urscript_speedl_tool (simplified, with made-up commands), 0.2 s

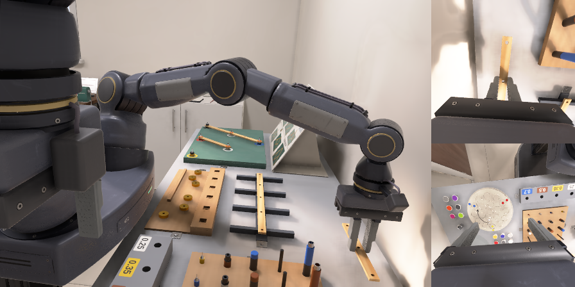R -124 175 204, 0 100 0, 13 0 99, 110. L 306 381 535, 0 100 0, -99 0 12, 17. Base. Camera 430, 1 31 95, 100 -4 0

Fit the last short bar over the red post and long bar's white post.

right: speedl(in_tool([0.000, 0.000, 0.000, 0.00, 0.00, 0.00]), a=5)
right: rq_move(0)
left: speedl(in_tool([-0.032, 0.012, -0.162, 0.00, 0.00, 0.00]), a=5)
left: rq_move(255)
set_base([0.000, 0.000, 0.00])
